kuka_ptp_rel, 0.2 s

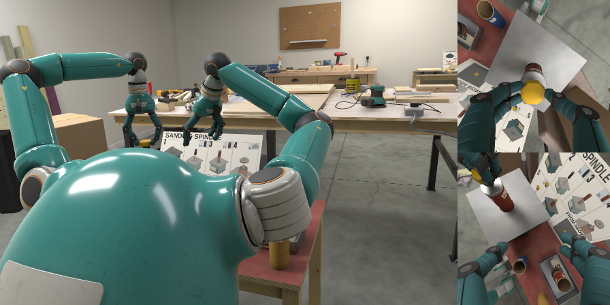R joints 124 34 -44 95 87 -98 114, 484 99 1024, 21 40 -89, 90 -44 1, 84, tips 0 -51 145, 12 50 147, -12 50 147. L joints 10 140 36 97 -46 88 155, 460 284 1013, 1 1 -100, -50 86 0, 32, tips 0 25 145, 12 -24 146, -12 -24 146. Torso joints 323. Base. Camera -422 -381 1279, 88 38 -29, 38 -92 -6

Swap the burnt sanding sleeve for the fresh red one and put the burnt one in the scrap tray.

R: PTP_REL {A1 -0.16, A2 0.01, A3 -0.04, A4 0.03, A5 -0.05, A6 0.08, A7 -0.05}
R: GRIP(84.1)
L: PTP_REL {A1 -2.91, A2 -1.09, A3 3.75, A4 -0.36, A5 -1.60, A6 1.26, A7 -18.95}
L: GRIP(17.3)
SET_torso({t1 0.8})
